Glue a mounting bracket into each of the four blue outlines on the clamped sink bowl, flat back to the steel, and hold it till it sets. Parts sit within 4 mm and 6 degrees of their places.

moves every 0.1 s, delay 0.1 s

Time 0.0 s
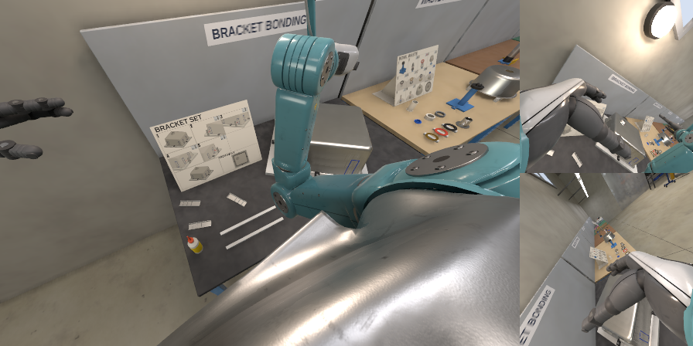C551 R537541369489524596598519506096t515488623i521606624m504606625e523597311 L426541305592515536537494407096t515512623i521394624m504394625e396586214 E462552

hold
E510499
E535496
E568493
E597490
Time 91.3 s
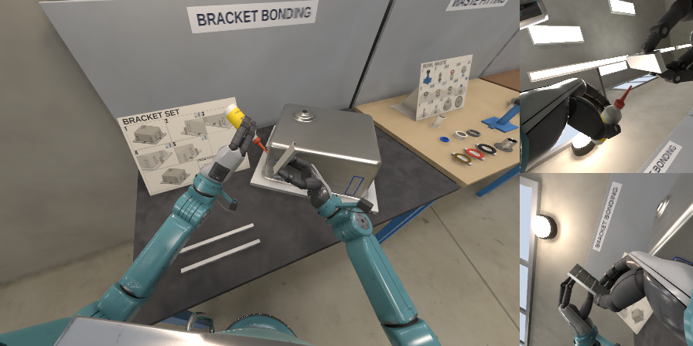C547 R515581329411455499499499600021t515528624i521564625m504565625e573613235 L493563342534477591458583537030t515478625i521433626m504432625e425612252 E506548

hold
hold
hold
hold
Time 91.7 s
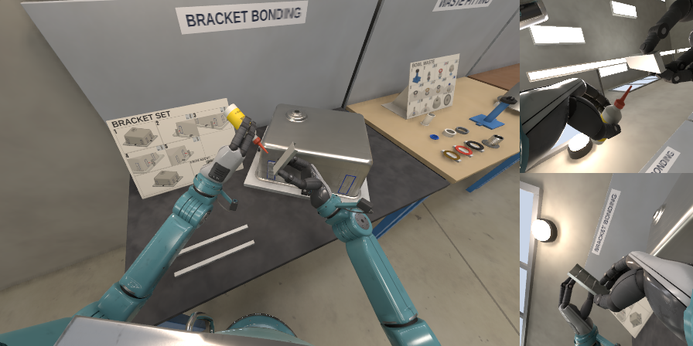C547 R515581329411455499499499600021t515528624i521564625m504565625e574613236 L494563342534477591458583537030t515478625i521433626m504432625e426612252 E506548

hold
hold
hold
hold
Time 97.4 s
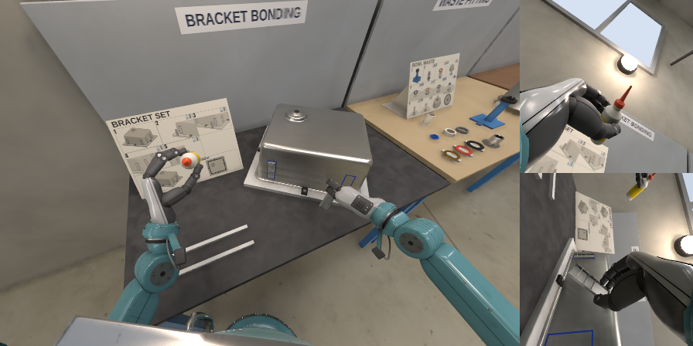C547 R562616337508553584411465530021t515528625i521564625m504565625e610597224 L463570324557482580568565466030t516477625i521433626m504432625e428609213 E506548

R520518503518501478500
R521518504519501478500
R522518505518501479500
R520516504515501483500
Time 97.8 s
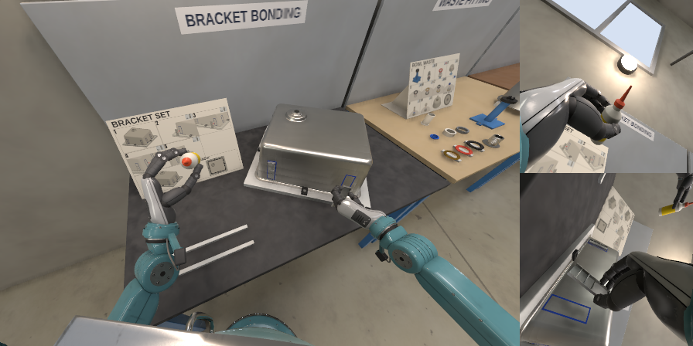C547 R572623339522524595404488525021t515528625i521564625m504565625e611595223 L463570324557482580568565466030t516477625i521433626m504432625e428609213 E506548

R515512503512500488500
R508506502506500493500
hold
hold
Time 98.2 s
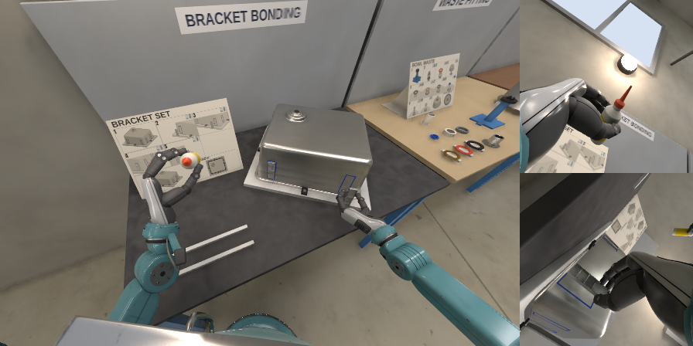C547 R577626340524506597403500524021t515528625i521564625m504565625e611595224 L463570324557482580568565466030t516477625i521433626m504432625e428609213 E506548

hold
R501501506500500501500
R502502513
R502502517
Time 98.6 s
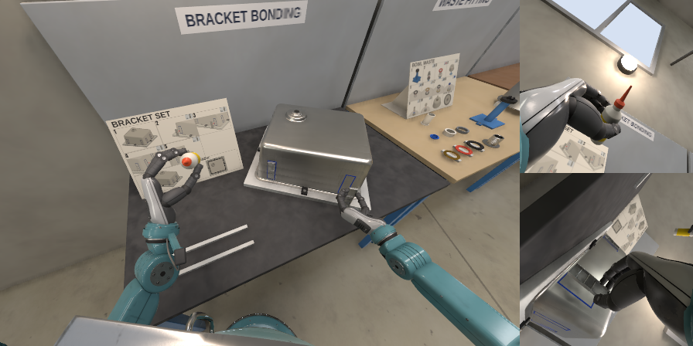C547 R577626342524507597403500524021t515528625i521564625m504565625e611595227 L463570324557482580568565466030t516477625i521433626m504432625e428609213 E506548

R502503517500501500500
R503502515 L500500500
R503501513
R502500511
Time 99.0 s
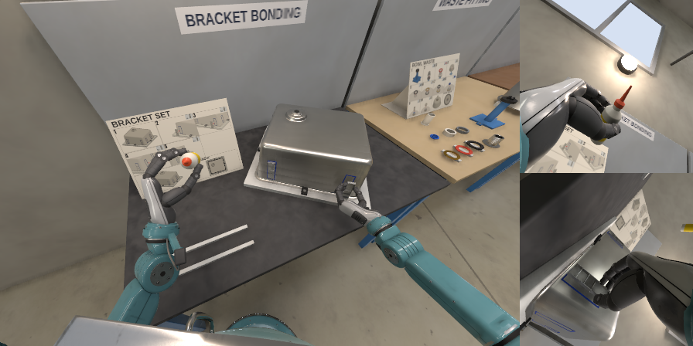C547 R579627349525506597403499525021t515528625i521564625m504565625e610596233 L463570324557482580568565466030t516477625i521433626m504432625e428609213 E506548

R501500508500500501500
hold
hold
R501500500
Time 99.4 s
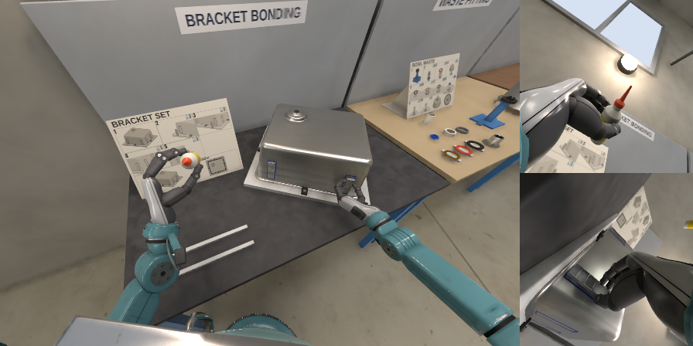C547 R579628352525507597403499525021t515528625i521564625m504565625e610596235 L463570324557482580568565466030t516477625i521433626m504432625e428609213 E506548

hold
R500500501
R501499503 Lt500491498i499505498
R501499505500501499500
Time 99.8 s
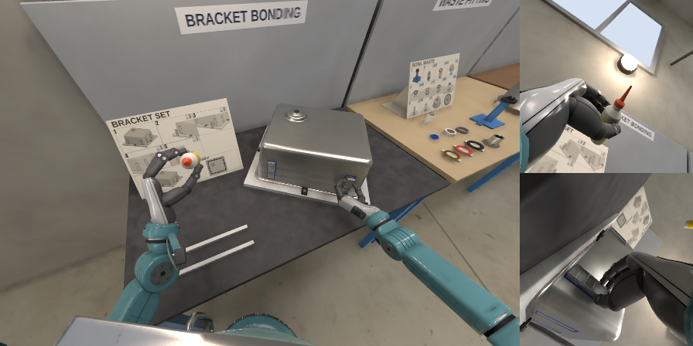C547 R579627352525507597403499525021t515528625i521564625m504565625e610595236 L463570324557482580568565466030t516477625i521433626m504432625e428609213 E506548

R502500505t500514496i500492498
R501500503
R501500502
R500500502
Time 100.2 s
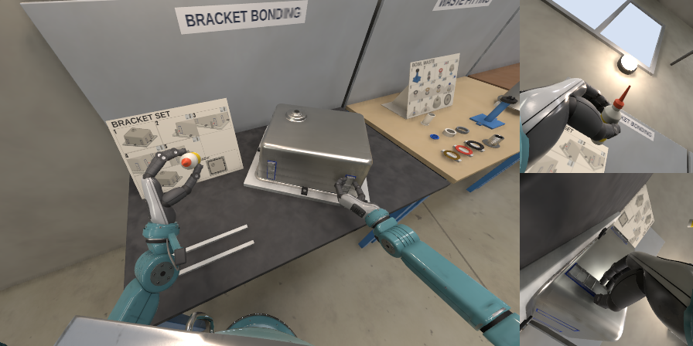C547 R580627354526506596403499526021t515528624i521564625m504565625e610596237 L463570324557482580568565466030t515477624i521433625m504432625e428609213 E506548

R500500503501500500500
R500501503502500500500
R501501502502500499500
R501501502502500499500
hold
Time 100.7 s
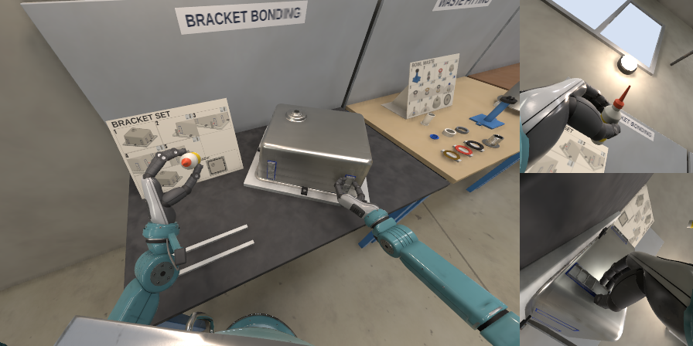C547 R580628354526504597403500526021t515528624i521564625m504565625e609596238 L463570324557482580568565466030t515477624i520433625m504432625e428609213 E506548

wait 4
Rt502514496
hold
hold
Lt499491498m501503499
hold
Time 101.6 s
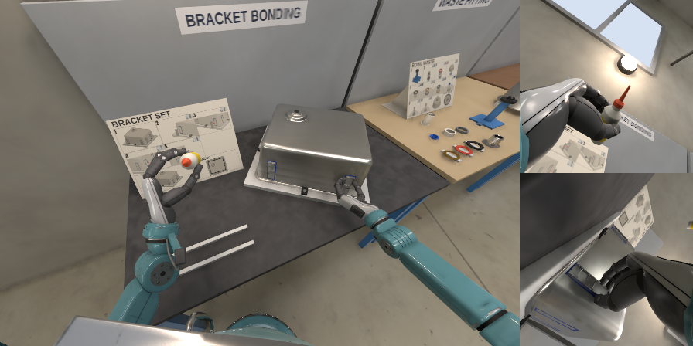C547 R580628354526503597403499526021t515528624i521564625m504565625e609596238 L463570324557482580568565466030t515477624i521433625m504432625e428609213 E506548

hold
hold
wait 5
Lt502491499i500505499
hold
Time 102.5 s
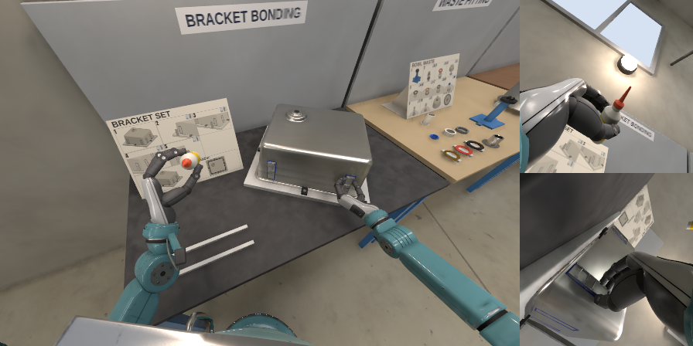C547 R580628354526503597403499526021t515528624i521564625m504565625e609596238 L463570324557482580568565466030t514477624i521433625m505432625e428609213 E506548

Rt503513496
hold
hold
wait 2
R501500503
